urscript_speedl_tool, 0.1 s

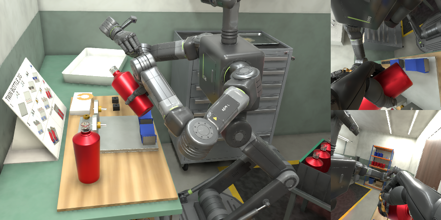R -73 415 1252, 60 69 -40, 17 -60 -78, 0, tips 14 41 125, 16 53 126, 6 44 68, -10 41 61, -21 40 55. L -85 548 1137, -51 82 25, -56 -10 -83, 70, tips 16 0 124, 20 -85 126, 4 -85 126, -12 -86 122, -27 -88 109. Base. Camera 762, 2 46 89, 100 -5 0

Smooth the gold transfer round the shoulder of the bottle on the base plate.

speedl(in_tool([0.017, -0.047, 0.009, 0.00, 0.00, 0.00]), a=5) # right
rq_move(255) # right
set_thumb([0.000, 0.000, 0.000]) # right
set_index([0.000, 0.000, 0.000]) # right
set_middle([0.000, 0.000, 0.000]) # right
set_ring([0.000, 0.000, 0.000]) # right
set_little([0.000, 0.000, 0.000]) # right
speedl(in_tool([0.000, 0.000, 0.000, 0.00, 0.00, 0.00]), a=5) # left
rq_move(109) # left
set_thumb([0.000, 0.000, 0.000]) # left
set_index([0.000, 0.000, 0.000]) # left
set_middle([0.000, 0.000, 0.000]) # left
set_ring([0.000, 0.000, 0.000]) # left
set_little([0.000, 0.000, 0.000]) # left
set_base([0.000, 0.000, 0.00])
